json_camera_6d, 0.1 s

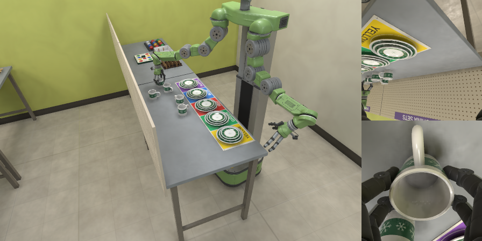R -197 -369 2218, 8 79 61, 52 -55 65, 52, tips 19 -34 146, 18 34 147, -18 34 146, -18 -34 146. L 510 100 1358, -56 46 69, -39 58 -71, 126, tips 19 101 127, 18 -102 129, -18 -102 128, -18 102 129. Base. Camera 1919, -7 -79 -61
{"right": {"position": [-0.197, -0.369, 2.218], "rotation": [-0.850, -0.268, 0.454, 0.522, -0.551, 0.651], "gripper": 0.052, "thumb": [0.019, -0.034, 0.146], "index": [0.018, 0.034, 0.147], "middle": [-0.018, 0.034, 0.146], "ring": [-0.018, -0.034, 0.146]}, "left": {"position": [0.510, 0.100, 1.358], "rotation": [0.728, 0.670, 0.145, -0.394, 0.582, -0.712], "gripper": 0.126, "thumb": [0.019, 0.101, 0.127], "index": [0.018, -0.102, 0.129], "middle": [-0.018, -0.102, 0.128], "ring": [-0.018, 0.102, 0.129]}, "base": [0.000, 0.000, 0.000]}

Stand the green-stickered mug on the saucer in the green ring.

{"right": {"position": [-0.198, -0.384, 2.207], "rotation": [-0.850, -0.269, 0.454, 0.522, -0.550, 0.651], "gripper": 0.037, "thumb": [0.019, -0.019, 0.143], "index": [0.018, 0.010, 0.141], "middle": [-0.018, 0.011, 0.141], "ring": [-0.018, -0.011, 0.141]}, "left": {"position": [0.510, 0.100, 1.358], "rotation": [0.728, 0.670, 0.145, -0.394, 0.582, -0.712], "gripper": 0.126, "thumb": [0.019, 0.101, 0.127], "index": [0.018, -0.102, 0.128], "middle": [-0.018, -0.102, 0.128], "ring": [-0.018, 0.103, 0.128]}, "base": [0.000, 0.000, 0.000]}
